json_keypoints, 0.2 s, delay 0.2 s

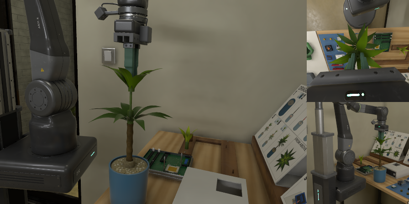R 343 -132 360, 0 0 -100, 18 98 0, 15. Base. Camera 437 -665 407, -6 98 -21, 100 7 5
{"arm": {"points": [343.9, -132.2, 480.1, 340.3, -148.9, 360.1, 346.6, -114.9, 360.2]}, "base": [0.0, 0.0, 0.000]}

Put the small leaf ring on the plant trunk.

{"arm": {"points": [343.4, -132.3, 450.6, 340.4, -145.9, 330.6, 345.5, -118.5, 330.6]}, "base": [0.2, 0.1, 0.000]}
